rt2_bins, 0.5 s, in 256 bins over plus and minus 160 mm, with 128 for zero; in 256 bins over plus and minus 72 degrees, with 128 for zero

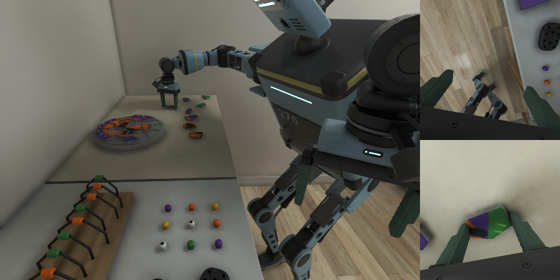R 373 -643 17, 0 0 -100, 69 -72 0, 64. L 392 363 201, 0 0 -100, 61 -79 0, 110. Base. Camera 667 497 439, -37 -80 -48, -91 42 1

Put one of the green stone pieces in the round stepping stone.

0 132 135 156 128 128 117 130 128 128 128 128 128 128 0 128 128 128
